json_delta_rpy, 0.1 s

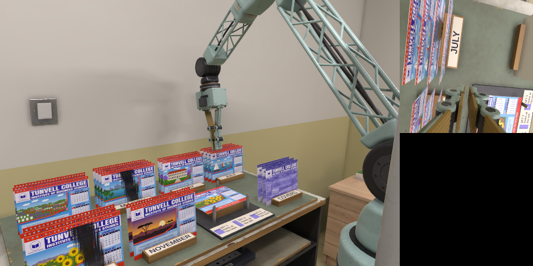R 756 -98 202, -22 1 -97, -97 0 22, 8. Camera -147 731 498, 76 -62 -20, -63 -78 2

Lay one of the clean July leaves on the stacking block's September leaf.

{"arm": {"position": {"x": 11.2, "y": -18.8, "z": 1.2}, "rotation": {"roll": -0.4, "pitch": -1.9, "yaw": 0.2}}}
